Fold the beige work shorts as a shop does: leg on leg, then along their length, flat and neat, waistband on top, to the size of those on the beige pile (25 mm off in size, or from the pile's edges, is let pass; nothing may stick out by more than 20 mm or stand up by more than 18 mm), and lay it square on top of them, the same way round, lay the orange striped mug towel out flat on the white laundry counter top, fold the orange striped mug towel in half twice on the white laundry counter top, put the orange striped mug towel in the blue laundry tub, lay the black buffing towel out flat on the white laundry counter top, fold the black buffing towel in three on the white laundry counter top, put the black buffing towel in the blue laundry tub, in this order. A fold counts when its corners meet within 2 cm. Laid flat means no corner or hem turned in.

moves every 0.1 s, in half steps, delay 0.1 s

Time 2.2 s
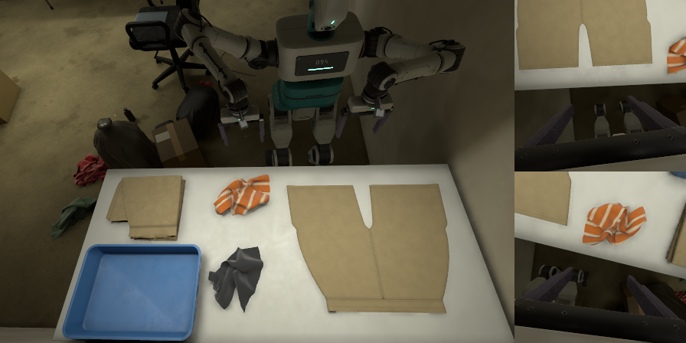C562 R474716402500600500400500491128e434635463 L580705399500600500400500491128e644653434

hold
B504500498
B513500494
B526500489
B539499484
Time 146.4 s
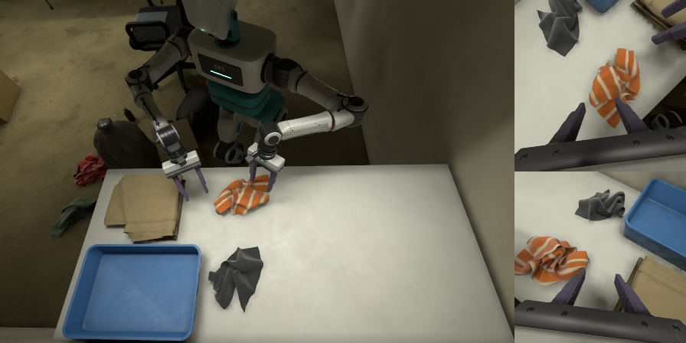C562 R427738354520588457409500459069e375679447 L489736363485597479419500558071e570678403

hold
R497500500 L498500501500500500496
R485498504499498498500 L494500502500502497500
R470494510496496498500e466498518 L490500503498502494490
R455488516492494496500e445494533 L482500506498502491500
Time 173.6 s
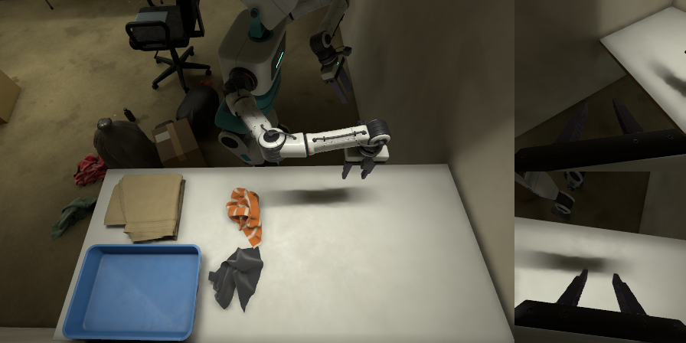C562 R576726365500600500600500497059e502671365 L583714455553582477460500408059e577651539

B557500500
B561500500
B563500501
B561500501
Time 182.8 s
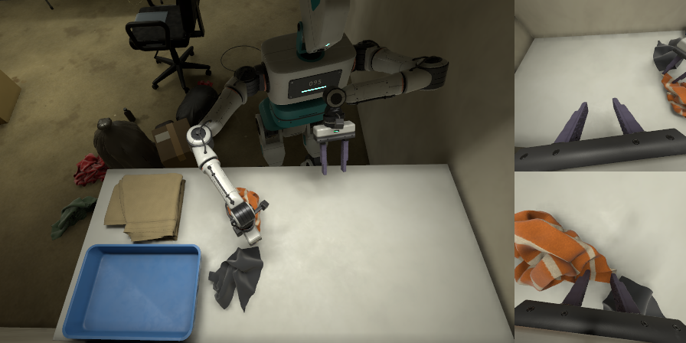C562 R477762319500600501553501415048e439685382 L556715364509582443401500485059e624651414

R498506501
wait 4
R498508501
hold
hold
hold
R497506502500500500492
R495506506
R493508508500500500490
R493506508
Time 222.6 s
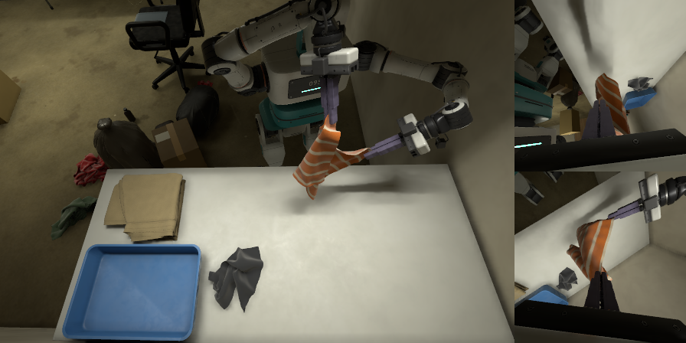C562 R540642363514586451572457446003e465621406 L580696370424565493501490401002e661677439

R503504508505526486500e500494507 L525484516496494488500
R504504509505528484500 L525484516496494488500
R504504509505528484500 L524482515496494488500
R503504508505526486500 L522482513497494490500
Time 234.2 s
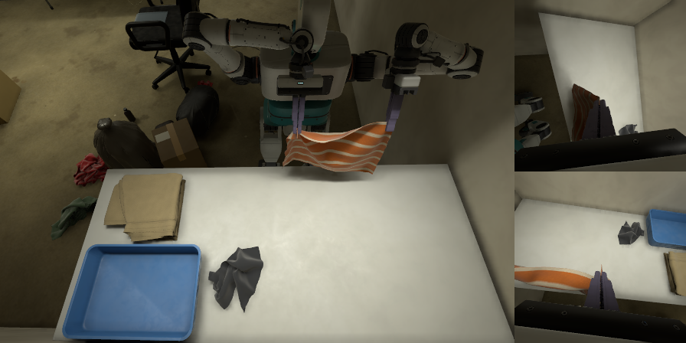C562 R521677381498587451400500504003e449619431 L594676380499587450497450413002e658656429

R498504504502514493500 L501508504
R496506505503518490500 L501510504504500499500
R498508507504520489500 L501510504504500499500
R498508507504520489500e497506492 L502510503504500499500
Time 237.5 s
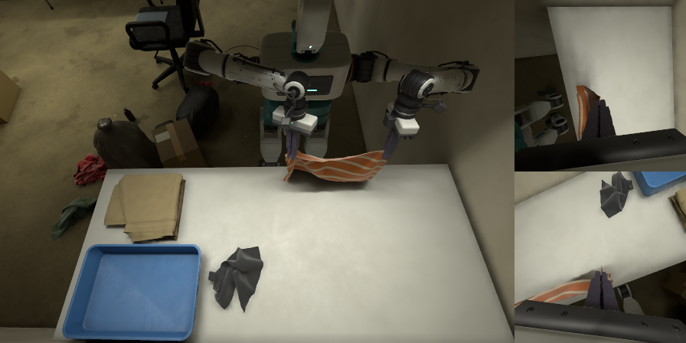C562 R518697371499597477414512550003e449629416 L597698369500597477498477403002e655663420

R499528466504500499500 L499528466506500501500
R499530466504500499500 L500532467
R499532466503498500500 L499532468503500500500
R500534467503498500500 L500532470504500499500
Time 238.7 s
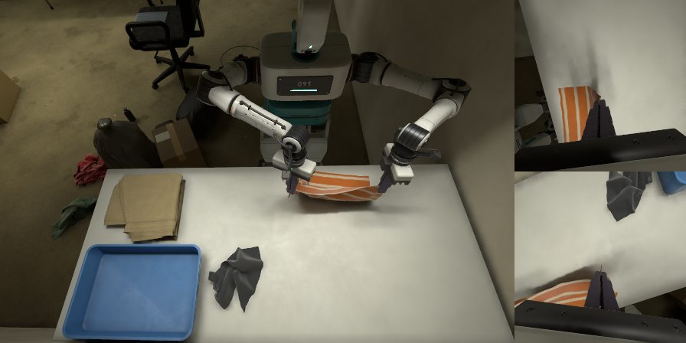C562 R517719348500599486413506548003e456644401 L596720347499599486498486401002e648669409

R500534467500498500500 L499536468
R498534467500496500500 L499536468
R498534467e516520488 L500534467
R500534467498498501500 L499534466
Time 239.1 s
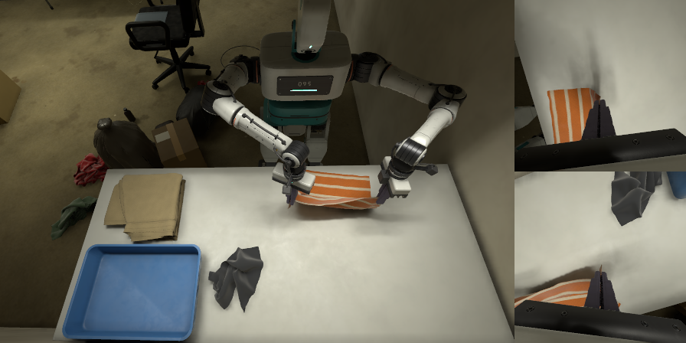C562 R517728340500599487411506545003e459650397 L596728339499599486497486401002e645672405

R502534466498496501500 L499534466
R499534466 L499534466
R498534467497498500500 L500532467
R500534467497496500500 L499532466e481506484
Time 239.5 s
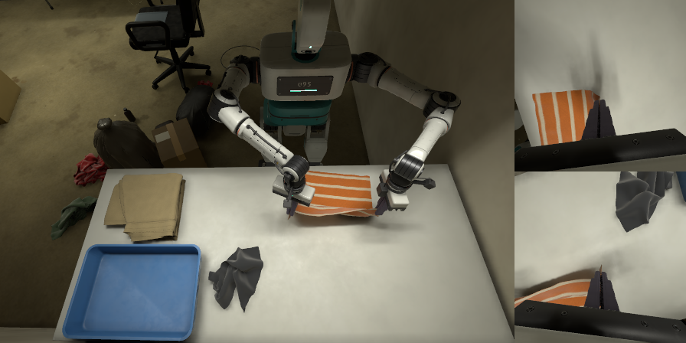C562 R517735332499599486410506544003e463656394 L596736332499599486497486401002e641675402

R501532464496496501500 L499530466494500499500
R500532463493496500500 L499530466492500499500
R501532464491496502500 L501530464492500499500
R500532463491496502500 L500528463493500500500
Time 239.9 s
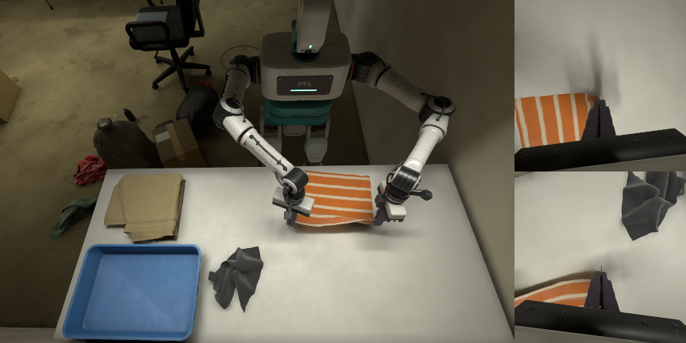C562 R517743325500599483409507541003e467662391 L596743324500598483497483402002e638677399

R500532463490496500500 L498528464491500502500
R498534464490496500500 L500526463490500500500
R498532464491496502500 L498526464492500499500
R500530463493498500500 L498524464493500500500
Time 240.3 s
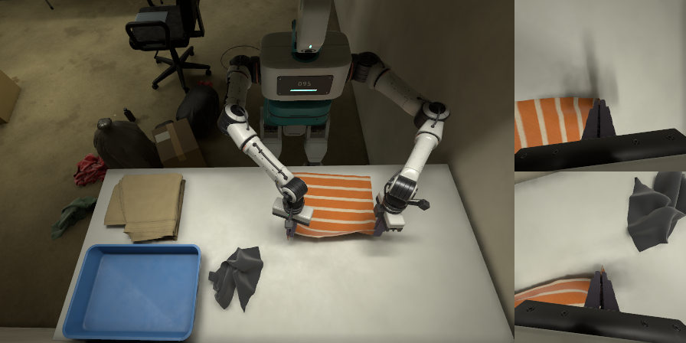C562 R516750317499597477408508537003e470668389 L595749316500597477497477403002e634681396

R500526470493498500500 L500520470493500500500
R500518480 L502514479
R500506490497498500500 L500506490497500500500
R500502497
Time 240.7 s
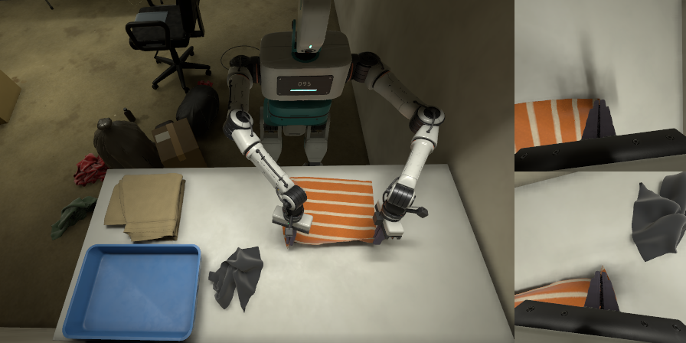C562 R516755311499596473407509536003e473674388 L595753310500596473497473404002e631683394

hold
hold
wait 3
R502504499500496503500
R502508499501490504500e510504500
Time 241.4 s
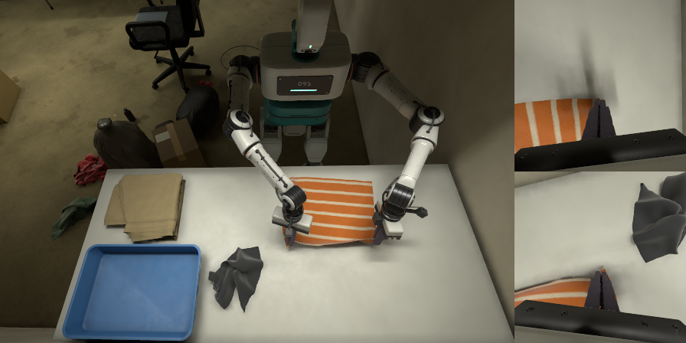C562 R516755311500596472407510535003e473674388 L595753310500596473498473404002e631683394

R503512500504482505500e513506500
R503512498504478505500
R503516498502478506500
R503516498502478506500
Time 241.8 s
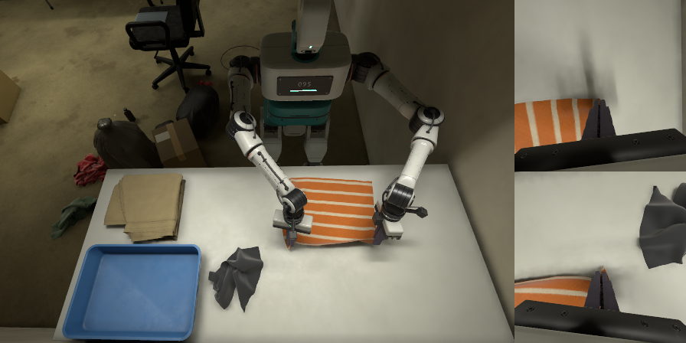C562 R517758310500597474402505522003e475676388 L595753310500596473498473404002e631684394

R502512499502482506500
R502508499502488503500
R503504500501494502500
R501502502
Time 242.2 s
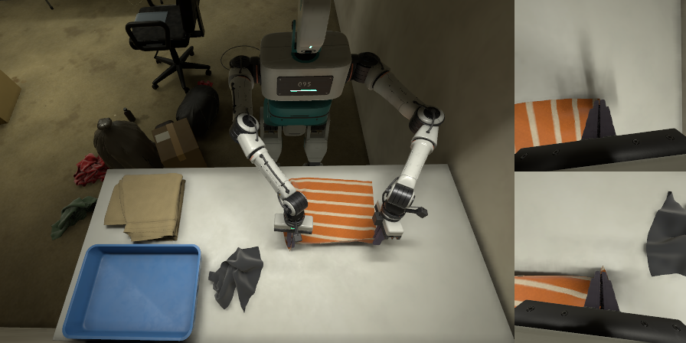C562 R517760310499597476401502510003e478679388 L595753310500596473498473404002e631684394

hold
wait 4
R502502499
hold
R500502500
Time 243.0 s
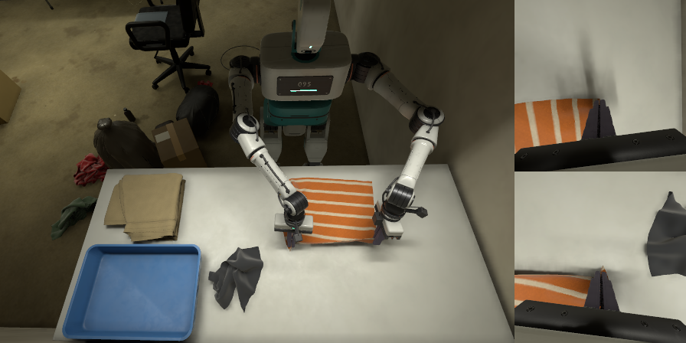C562 R517760310499597476400501510003e478679388 L595753310500596473498473404002e631684394

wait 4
R500504500
hold
R500504500
R499504498
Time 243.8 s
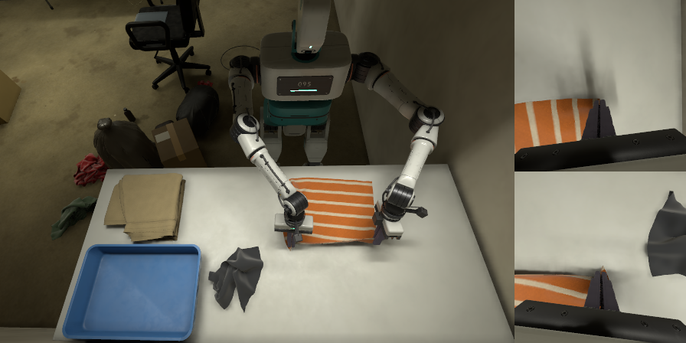C562 R517761310499597476400502510003e478679388 L595753310500596473498473404002e631684394

hold
R500504500
R500506500
hold
hold
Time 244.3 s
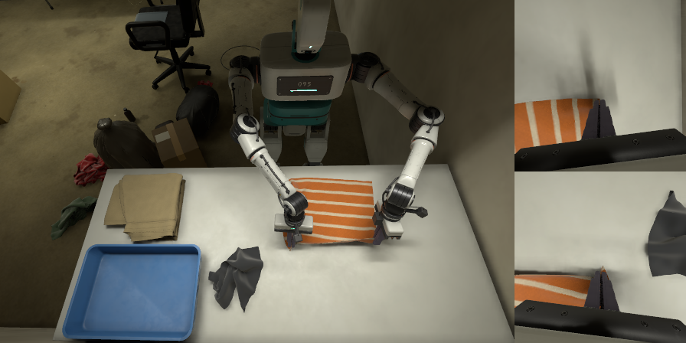C562 R517761310499597476400502510003e478680388 L595753310500596473498473404002e631684394

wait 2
R497504500500498500511
R493504500
R487504500500500500519
R487502500
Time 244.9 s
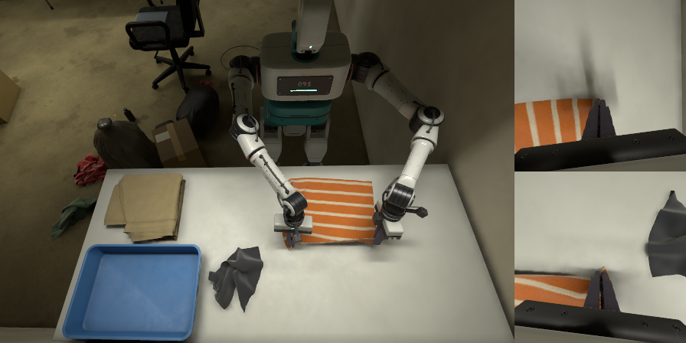C562 R517761310500597476400502509013e477680388 L595753310500596473498473404002e631684394

R490502500500500500508
R490504500
R490504500500500500508
R490504500
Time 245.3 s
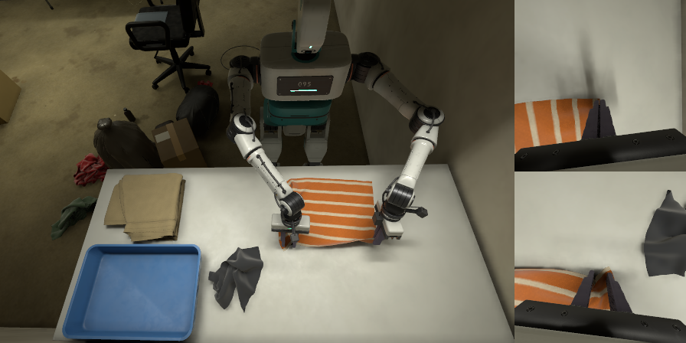C562 R515761310500597476400502509029e475679388 L595753310500596473498473404002e631684394

R488504501500500500508
R487504500
R487504500500500500509
R490504500
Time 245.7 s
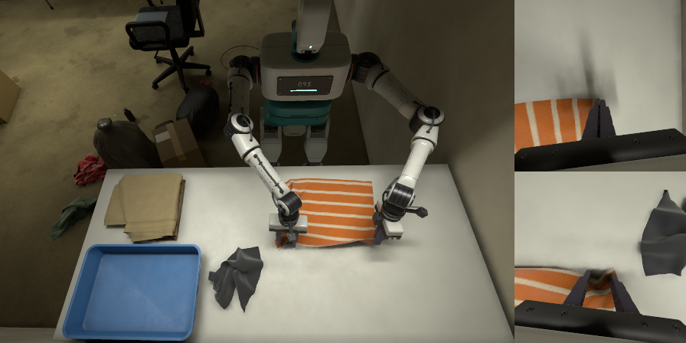C562 R513761311500597476400502509045e473678388 L595753310500596473498473404002e631684394

R491504502500500500504
R491504502
R493504500
hold
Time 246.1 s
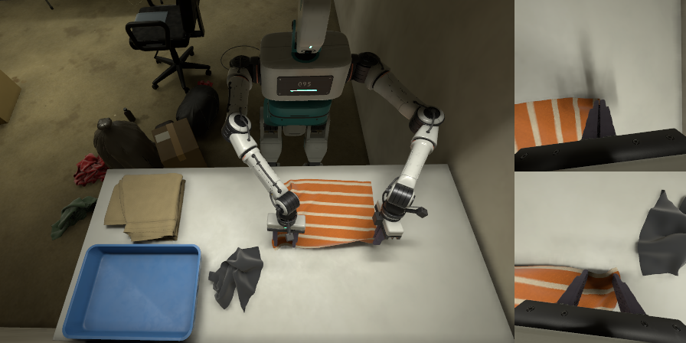C562 R511761311499597476400502509058e471678388 L595753310500596473498473404002e631684394

hold
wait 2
L500500493498500501510
L499498488498500501519
L499498488
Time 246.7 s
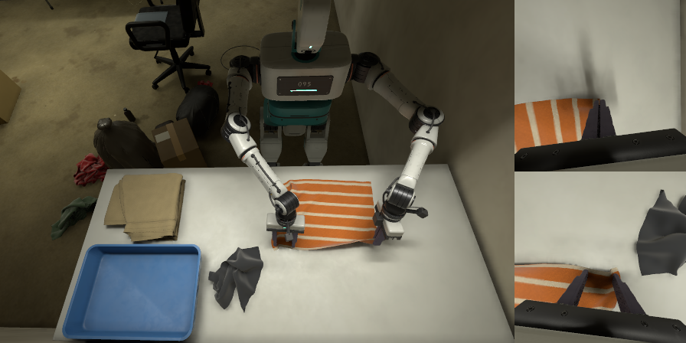C562 R511761311499597476400502509058e471678388 L595753309499596472498472404002e631684394

L500498487497500500524
L500498487
L502498489
L500500493
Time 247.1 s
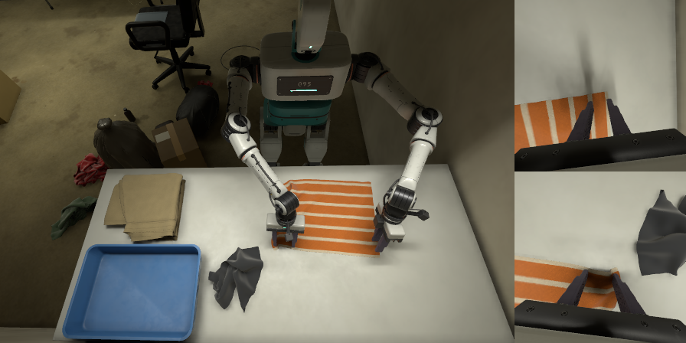C562 R511761311499597476400502509058e471678388 L595752306499596471498471404032e629684393

hold
hold
hold
L490490513499500506495
L476478528498500511487
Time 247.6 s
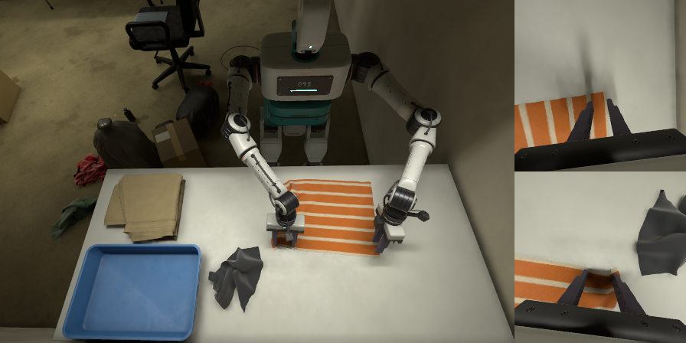C562 R511761311499597476400502509058e471678388 L595752306499596471498471404032e628684393

L462468543500500517500
L450466553502500523482
L443474555502498523500
L440488557506498521500
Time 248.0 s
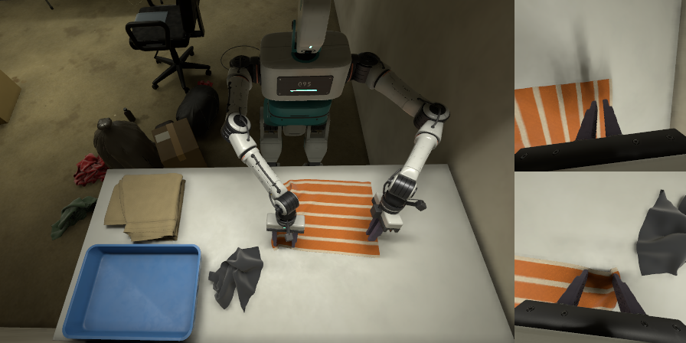C562 R511761311499597476400502509058e471678388 L587746315487595471501471404014e637682398

L436498555507500520500
L433502555509500518495e509504508
L432502553510500517500e505502504
L430502553510500517500e503504500
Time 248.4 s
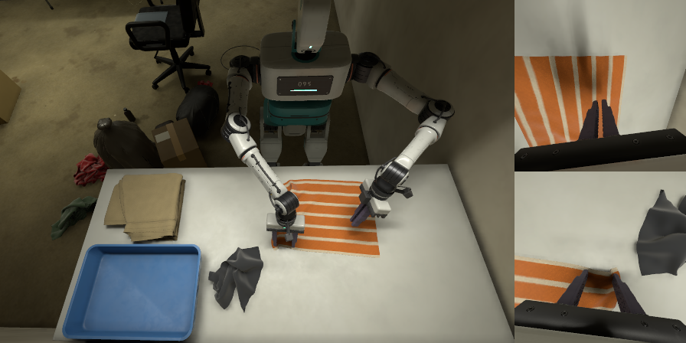C562 R511761311499597476400502509058e471678388 L574745327474593474507475403009e641683401

L427502552508498517500
L424502552508498517500
L424502549509500518500
L424504549509500518491
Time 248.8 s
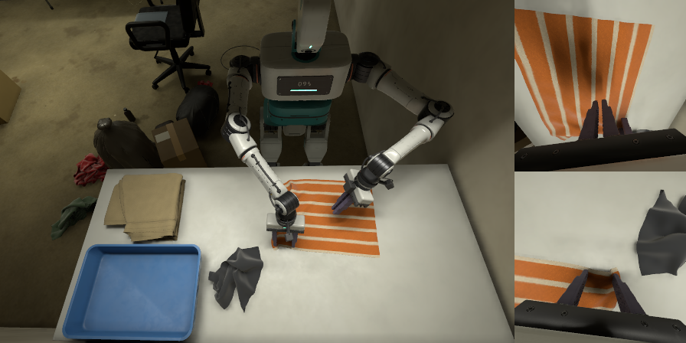C562 R511761311499597476400502509058e471678388 L558745339463591480511482402009e641685401

L426504551509500516500
L426502548509500516500
L426504548506500515500
L426506548507500512500
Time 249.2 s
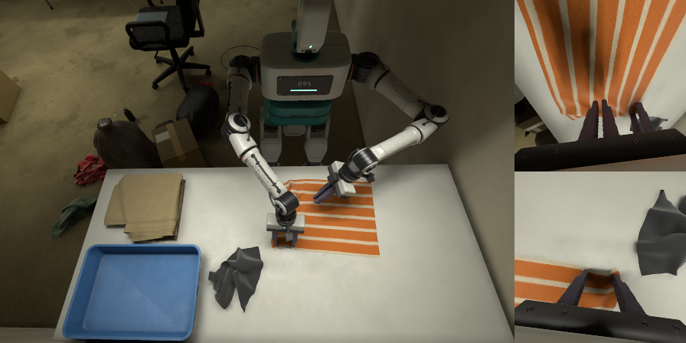C562 R511761311499597476400502509058e471678388 L541746350452586486513491401000e638688399

L418508551507500510500
L415512553505498506500e459506476
L417518552504498505500e450504473
L422522546505500504500
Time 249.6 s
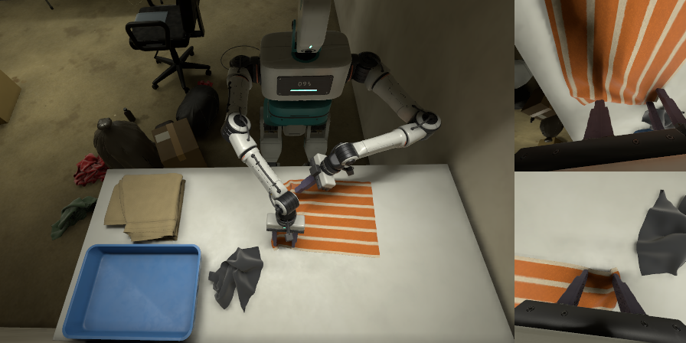C562 R511761311499597476400502509058e471678388 L523748362446583489514496401000e631691394

L439528535505500504500
L458534524504498505500
L478538511
L492538503
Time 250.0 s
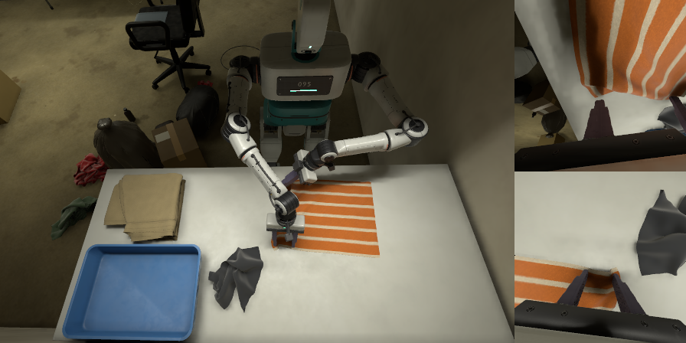C562 R511761311499597476400502509058e471678388 L510754370444582491515500401000e621694390

L498526501
hold
hold
hold
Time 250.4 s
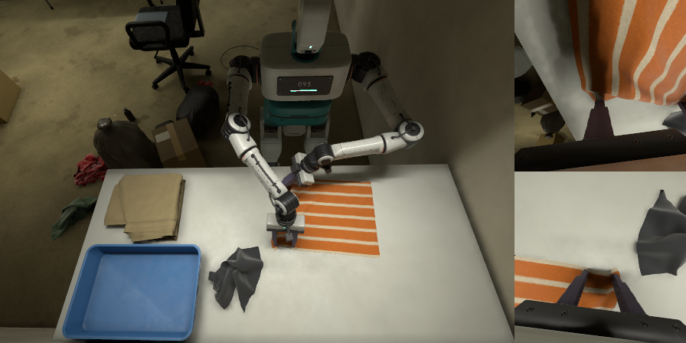C562 R511761311499597476400502509058e471678388 L509759371443582491515500401000e621697391

hold
L502504499
L502506499
L499506498
L499504498
L500504500
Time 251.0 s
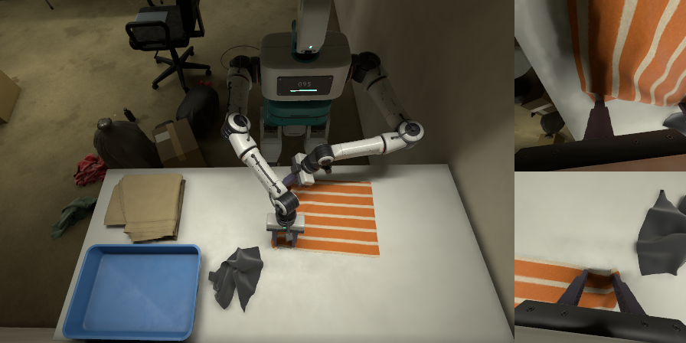C562 R511761311499597476400502509058e471678388 L509760371443582491515500401000e621698391

hold
L500504500
hold
L500506500
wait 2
L500506503502502499500
L499506506502506499500
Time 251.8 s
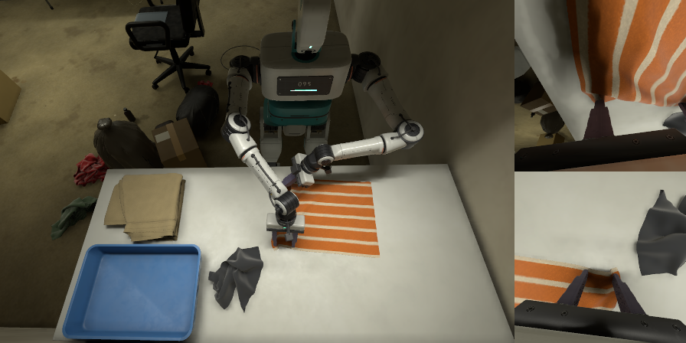C562 R511761311499597476400502509058e471678388 L509760371443582491515500401000e621698391

L497504510502510499500
L495506514502512499500
L493506518502514499500
L494506519502516499500
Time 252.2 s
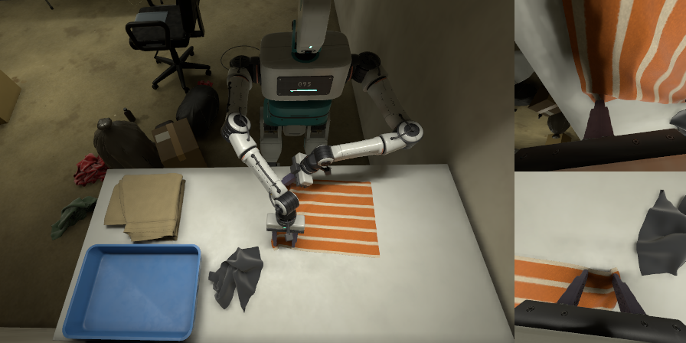C562 R511761311499597476400502509058e471678388 L508760373443582496507500400000e620698391

L494506519502516499500
L494506519502516499500
L494506519502516499500
L496506518502516499500
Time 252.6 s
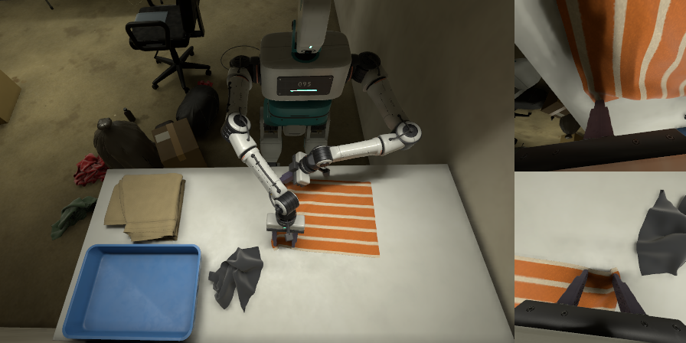C562 R511761311499597476400502509058e471678388 L507760377443582503495500400000e619699390

L496506518502516499500
L496506521502516499500
L494506519500514500500
L496506515500510500500
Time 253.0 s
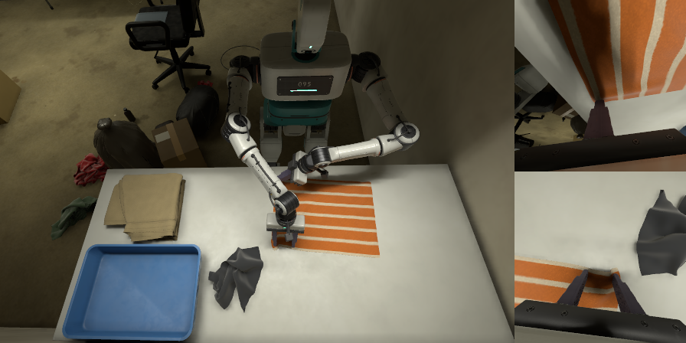C562 R511761311499597476400502509058e471678388 L506760380443582510484500401000e617699390

L497508510502506499500
L499508506
L501508504502502499500
hold
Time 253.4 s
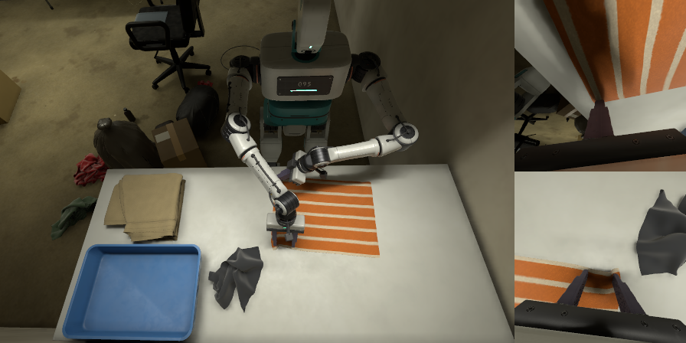C562 R511761311499597476400502509058e471678388 L505760381444582511480500402000e617700390

hold
R500490500 L502492503
R501474502 L505476504500502497510
R501462502497500500500 L510462500494506495507
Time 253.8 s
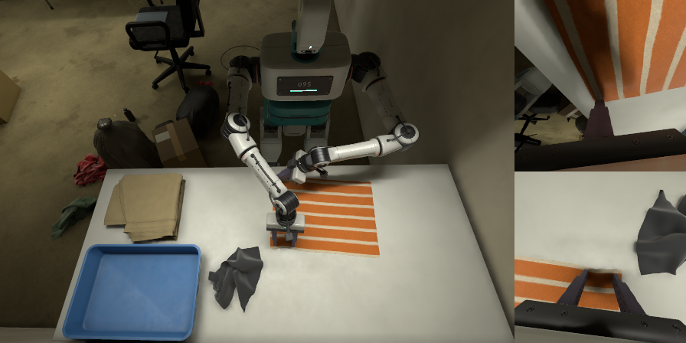C562 R511760311499597476400502509058e470678388 L506759382444582512480500402000e617699390

R505460504496500501500 L519460498487510492509
R512462503494500502500 L525464496483514490500
R521468502493500500497 L531468494479516488514
R528472501493500500500 L534470495479518488500
